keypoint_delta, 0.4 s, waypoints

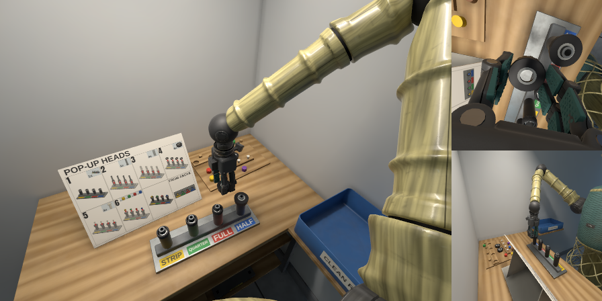R -6 535 480, 0 100 1, 45 1 -89, 50. Base. Camera 713, 0 63 78, 100 0 0

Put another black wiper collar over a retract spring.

R473491416484500470517499524 B500500500
